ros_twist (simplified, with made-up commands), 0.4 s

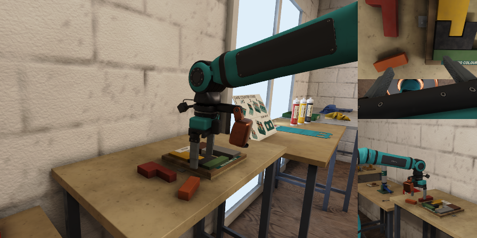R 495 -72 924, 4 -1 -100, 20 -98 2, 105. Camera 187 400 1132, 64 -75 -17, -76 -65 3

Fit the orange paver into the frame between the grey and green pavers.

twist: {linear: {x: -0.023, y: 0.131, z: -0.035}, angular: {x: 0.00, y: 0.07, z: 0.17}}
gripper: {position: 0.105}
